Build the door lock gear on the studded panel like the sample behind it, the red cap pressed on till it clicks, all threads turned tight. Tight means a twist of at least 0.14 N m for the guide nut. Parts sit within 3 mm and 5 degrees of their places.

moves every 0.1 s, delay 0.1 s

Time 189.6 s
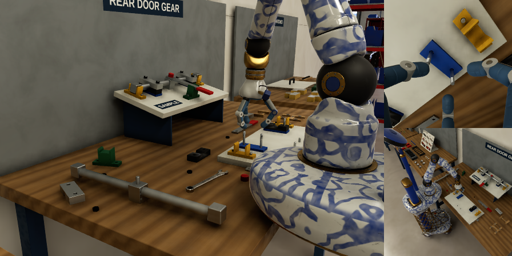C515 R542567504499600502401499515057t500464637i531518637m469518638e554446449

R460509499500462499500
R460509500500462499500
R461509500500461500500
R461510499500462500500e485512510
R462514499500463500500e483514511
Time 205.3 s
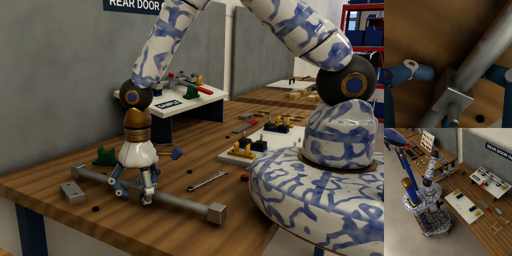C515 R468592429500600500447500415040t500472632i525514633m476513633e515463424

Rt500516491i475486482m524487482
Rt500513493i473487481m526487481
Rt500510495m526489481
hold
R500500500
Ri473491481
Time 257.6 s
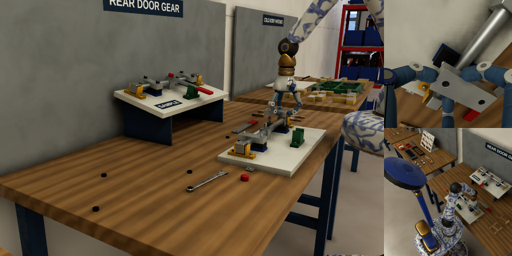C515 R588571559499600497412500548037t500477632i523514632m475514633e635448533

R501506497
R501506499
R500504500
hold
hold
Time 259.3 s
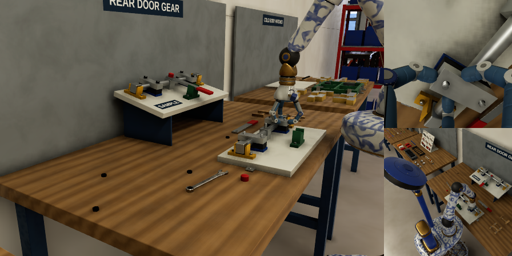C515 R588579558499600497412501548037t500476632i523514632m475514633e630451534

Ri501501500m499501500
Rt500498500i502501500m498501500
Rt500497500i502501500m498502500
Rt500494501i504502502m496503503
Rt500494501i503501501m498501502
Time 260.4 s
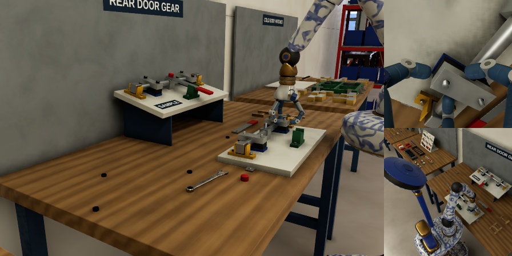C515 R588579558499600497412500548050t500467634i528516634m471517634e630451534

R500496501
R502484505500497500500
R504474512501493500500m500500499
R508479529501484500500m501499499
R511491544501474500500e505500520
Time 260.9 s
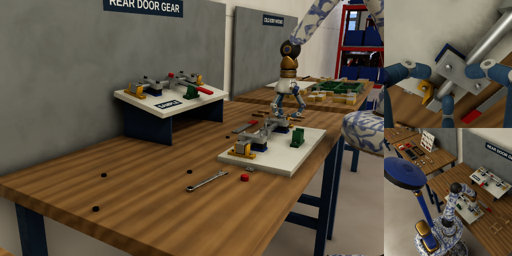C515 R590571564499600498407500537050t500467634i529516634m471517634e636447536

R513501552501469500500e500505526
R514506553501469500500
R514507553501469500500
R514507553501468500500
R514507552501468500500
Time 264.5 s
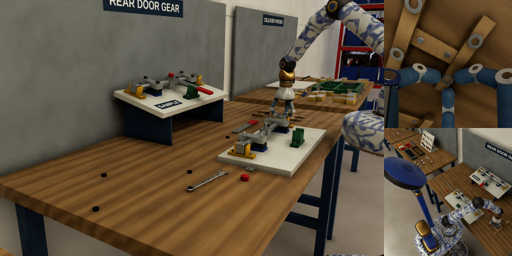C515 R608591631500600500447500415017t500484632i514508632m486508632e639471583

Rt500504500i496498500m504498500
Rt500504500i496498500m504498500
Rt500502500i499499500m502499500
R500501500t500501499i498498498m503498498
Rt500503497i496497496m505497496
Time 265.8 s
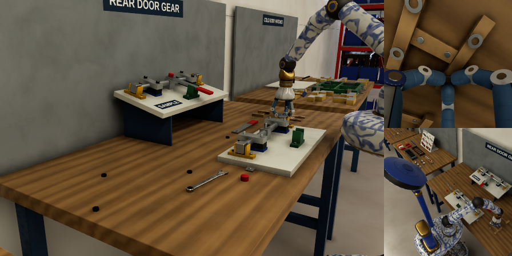C515 R608591631500600500447500415010t500487633i512506632m489506633e639470582

R497471493500497500500
R492465484500493500500
R484471469500487500500
R479483456500482500500
R476491451500480500500
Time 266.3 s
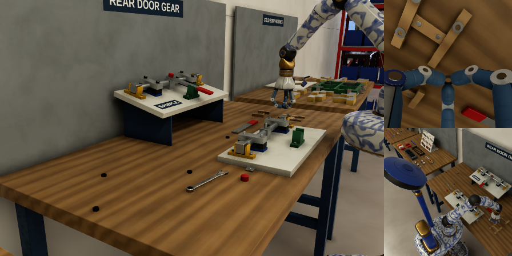C515 R603577621500600501460500409010t500487633i512506632m489506633e641459572

R476494450499479500500
R476494450499478500500
R476494449499479500500
R476494449500479500500e491493478
R475494450500479500500
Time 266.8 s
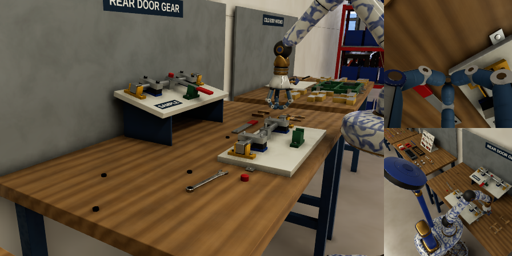C515 R590573594499600500498500400010t500487633i512506632m489506633e638454560

R475494450499479500500
R476495450499479500500
R477495450500479500500
R478497453500480500500
R483502466499486500500
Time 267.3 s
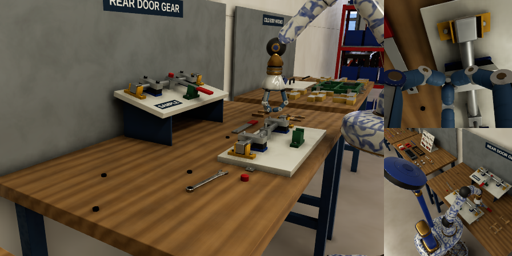C515 R576570568500600501537501407010t500487633i512506632m489506633e633452551

R490507480499492500500
R496506491
hold
R500500500500500500500i495498497m504497497
hold
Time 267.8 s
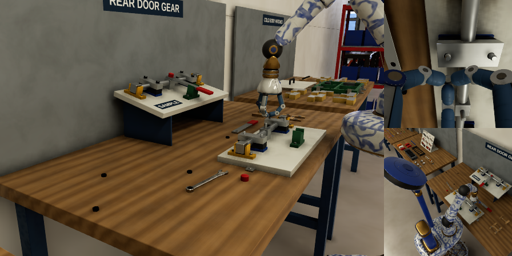C515 R572572560500600500547500412010t500487633i512506632m489506633e631454550

R501500502
R505500509
R509500516
R509503516
R507505510
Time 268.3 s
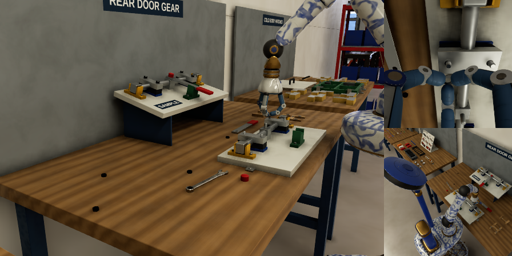C515 R575573565500600500547500412010t500487633i511507632m489506633e632454553

R503507505
R501506502
R500504500
R500501500
hold
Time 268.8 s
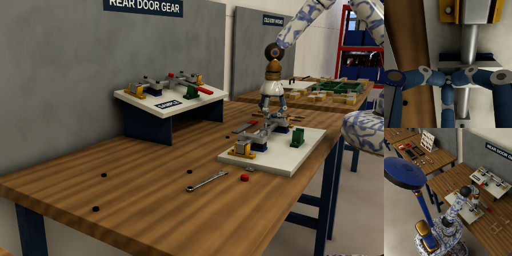C515 R576576566500600500547500412010t500487633i511507632m488506633e632455554

hold
R500501500t500501499i498499499m503499498
R500503500t500501500i499500500m501500500
Rt500499500i501501500m499500500
Rt500498500i502501500m498501500
Rt500497500i503501500m497501500
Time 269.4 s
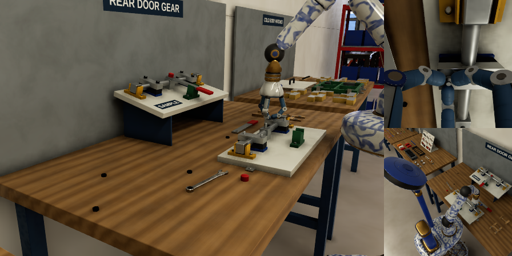C515 R576576566500600500547500412012t500487633i512507632m488506633e631455554

R500498501500499500500t500493500i506503500m494504500
R498491509500496500500t500488500i510506500m490506500
R495485519500493500500t500485501i514508501m487508500
R491493532500487500500t500487502i512507502m488507502
R488505543500483500500t500492502i508504502
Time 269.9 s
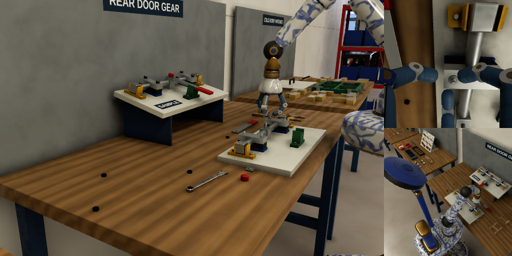C515 R575572572500600500554500416040t500472633i524514633m476513633e633456558

R487512549500481500500
R487513549501481501500
R488514547501481501500
R489515542501483501500
R492515530501488501500e500526526
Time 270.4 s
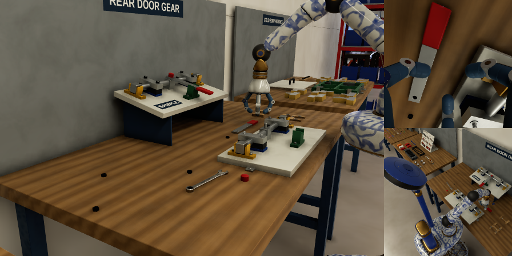C515 R568580599500600499581499441052t500466635i529517635m471517635e629470574

R495513517501493501500e502520521
R498508507
hold
R500500500500500500500
R500499500
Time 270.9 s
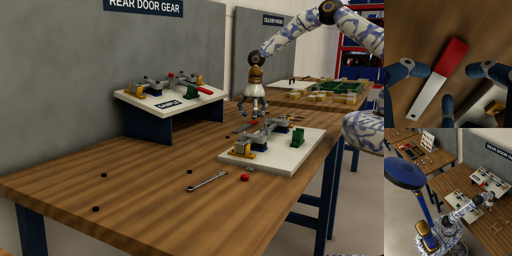C515 R566583603500600500585500447052t500466635i529517635m471517635e630476580

hold
R500501499
R500507500
R501513501
R501516501
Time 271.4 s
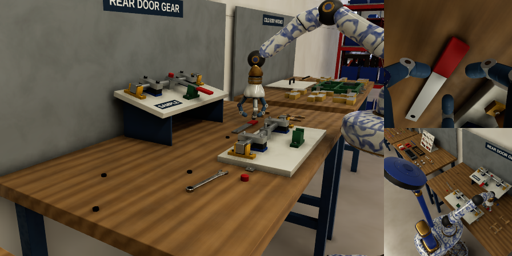C515 R566585603500600500585500447052t500466635i529517635m471517635e629477580

R501516500
R500514500
R500511500
R500506500
Rt500500499
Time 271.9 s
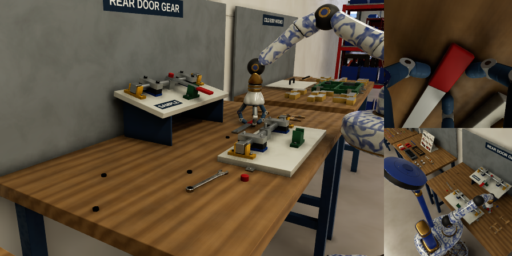C515 R567592604500600500585500447052t500466635i529517634m471517634e627481582

hold
hold
Rt500505499i495497499m505498499
R500502500t500505499
R500502500t500504499m504498499
Rt500497501i502501500m504498499
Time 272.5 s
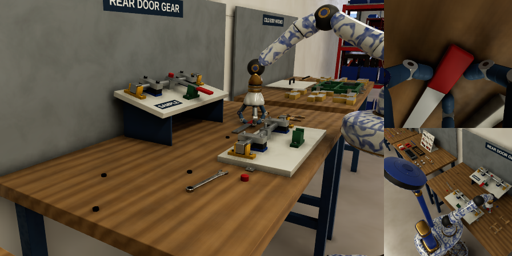C515 R567593604500600500585500447044t500470633i526515633m475515633e627481582

Rm505497500
hold
Rm505497500
Rm505497500
Rt500503498i495497498m505497497
Rt500511495i485492492m513492491
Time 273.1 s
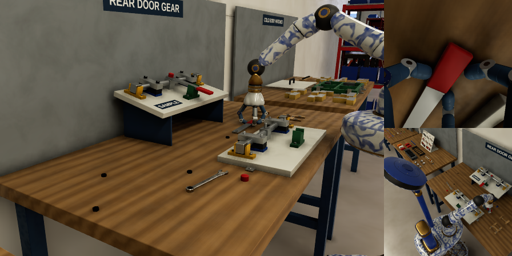C515 R567593603500600500585500447042t500468634i528516633m480512633e627481582

Rt500518491i478487486m520488484
Rt500518491i481489487m520487483
Rt500521489i487488491m519484483
Rt500522488i492489495m515482485
R500501500t500518492i499490500m509484491
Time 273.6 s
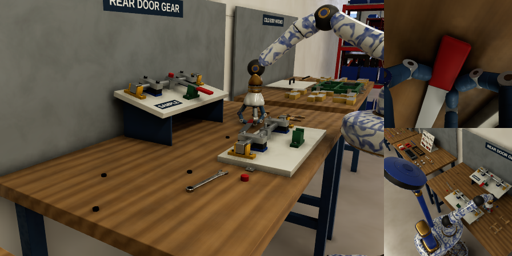C515 R566593604500600500585500447025t500470632i511512626m490513629e627481582

Rt500515493i502491501m505485493
Rt500516492i501489499m506484491
Rt500518490i499488497m508482488
Rt500520488i496487494m509481485
Rt500521488i496486494m510480485
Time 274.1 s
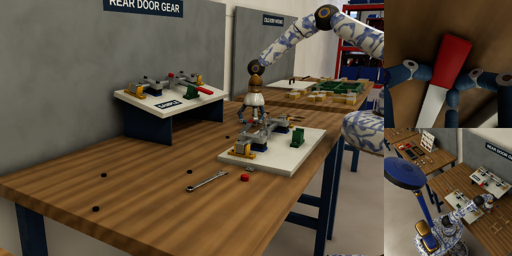C515 R567593604500600500585501447025t500471632i511512628m491512631e627481582

hold
Ri497486494m509480485
hold
hold
R500496500t500521488i498486495m508479485
R500491500
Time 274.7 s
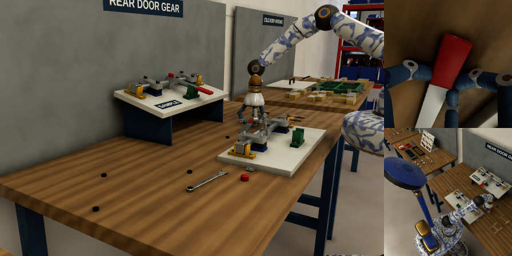C515 R567593604500600500585500447025t500470633i511512628m491512631e627481582

R500482500t500521487i499486496
R501476500
R500476500t500522486i501486497m507479485
R500481500
R500489500i502486498m507479486
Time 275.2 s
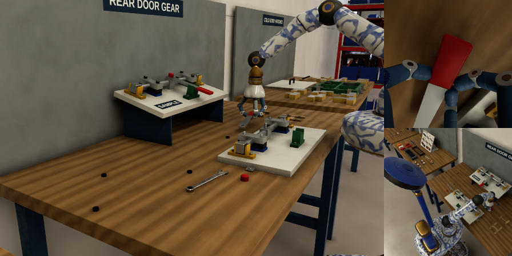C515 R567582604500600500585500447024t500469633i511511627m490510631e630475580

hold
Ri503485498
hold
R500498499
R500495500t500523485i504485499m506480487
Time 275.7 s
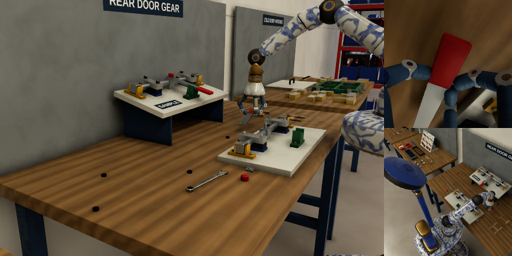C515 R567582604500600500585500447024t500469633i511510627m491510631e630475580

R500490499
R502485494500503501500
R504483487500507501500
R506485477500512500500
R508490469500516500500
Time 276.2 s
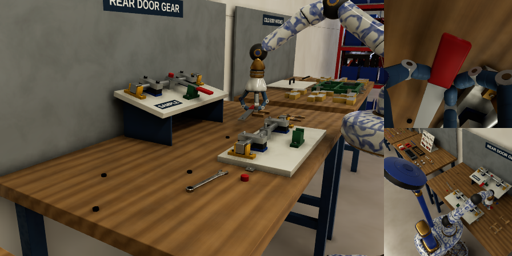C515 R568576598500600501579501438025t500469633i512510629m491510631e632468575

R509493464500518500500i502485496
R509494464500518501500
R509494465500518501500
R509494465500519501500
R509495464500519501500
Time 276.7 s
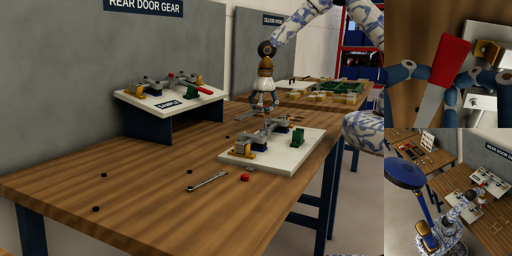C515 R573573577498600503550504414025t500469633i513510628m491510631e634458562

R509495464500518500500
R509495464500518500500
R509494464500518501500
R509494464500518501500
R508494465500518501500
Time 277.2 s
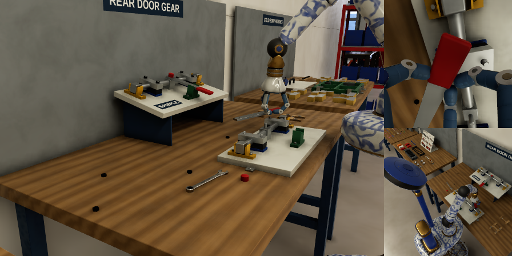C515 R577571560499600505522505403025t500469633i513510628m491509631e635451549

R509495465500518501500
R509495464500518502500t500524484i502485497m505481488
R509495465500518502500
R509494465500518501500
R509494465500518501500
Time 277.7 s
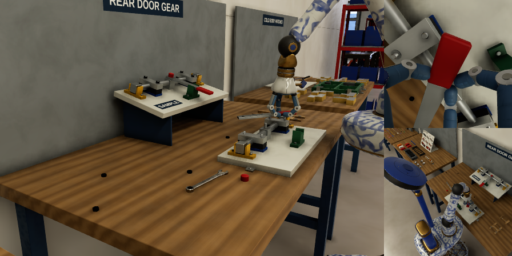C515 R582568541498600507488507401025t500469633i513510628m491510631e638446537

R509495464500518502500
R509495464500518502500
R509495464500518502500
R508494465501518502500
R509496465501518502500
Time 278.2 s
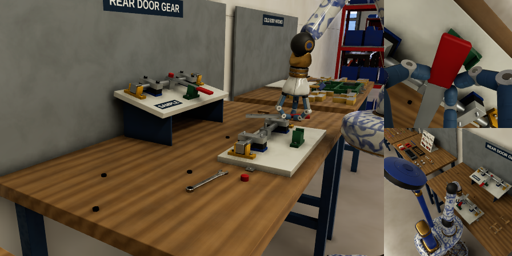C515 R586566522497600509455507411025t500469632i513510629m491510631e641444526

R509500466500518502500
R508504469500517502500
R505509480500511501500
R502513491499505501500
R500509499
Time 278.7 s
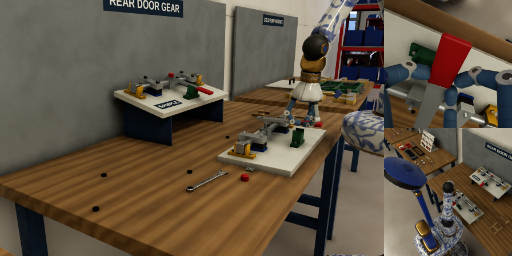C515 R589570509497599510435506424025t500469632i513510629m491510631e639445520

R500502500500501500500
hold
hold
R506499508
R512499516500500501500
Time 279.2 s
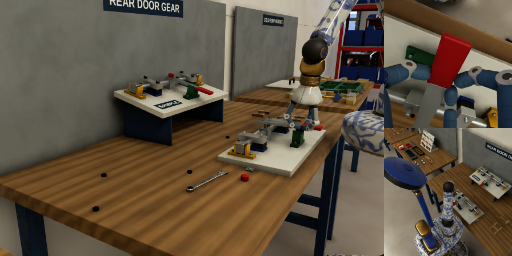C515 R590571510497599510435506425025t500469632i513510629m491510631e639445520

R513501517
R509504513
R504505507500501498500
R501504503498501496500
R500505501498500497500
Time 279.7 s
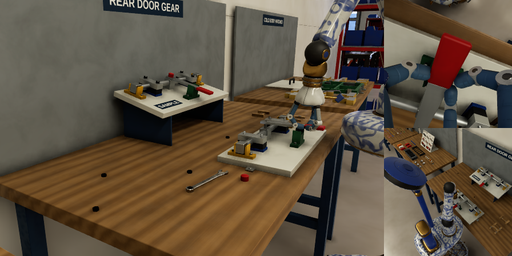C515 R594573515500600508434506425025t500469632i513510629m491510631e639445523

R500506501499500498500
R500504500t500524484i500485495m504481489
hold
hold
hold
hold
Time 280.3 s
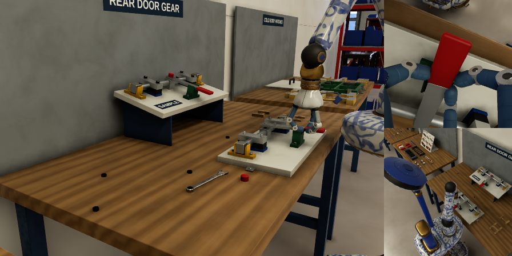C515 R594575515502600507434506425025t500469632i514510629m491509630e637446523

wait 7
Rm504482490
hold
hold
R500501500t500521487i497491497m506487492
Rt500510495i499496499m502493497
Rt500499500i500499500m499500500
Rt500500501i501500500m499500500
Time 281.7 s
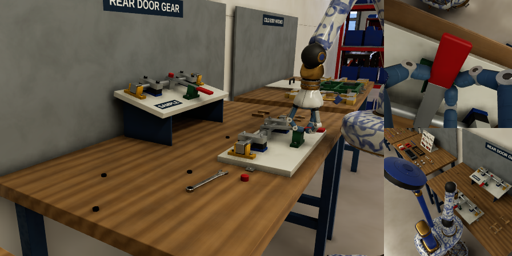C515 R594575515501600507434506425026t500467633i514510629m491510630e637446523

Rt500499502i502501500m498501500
Rt500500503i503502500m497501501
Rt500497505i505503500m494503501
Rt500496506i511505503m484506502
Ri511505504m477509504
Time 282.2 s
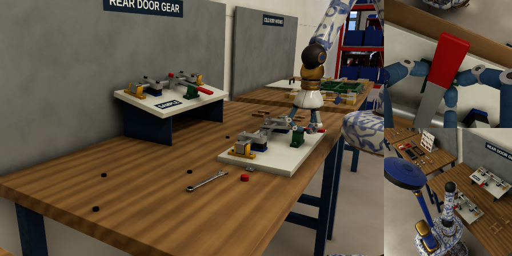C515 R594575515501600507434506425037t500463639i520513630m486512630e637446523

Rm477508504
Rt500500499i504502502m481507504
Ri502501501m486505503
Rt500503496m490504504
R501501500t500504495m493503504
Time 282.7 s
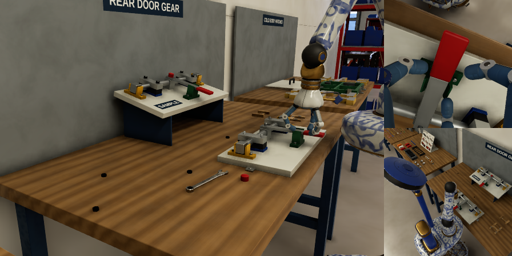C515 R594575515501600507434506425057t500463639i528517634m466518631e638446523

R503501500t500505494m495503504
R505501499t500503497m497502504
R507500498t500501499m500501504
R505490501m503500503
R502478507m506498502
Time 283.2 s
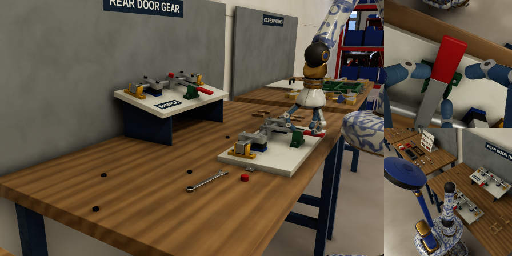C515 R596572515501600508434506425056t500467634i528517634m464520636e641444523

R497477523499499499500m507497499
R495486541499498499500m506497498
R496497552499498500500m505498498
R499502554499497500500
R505504554
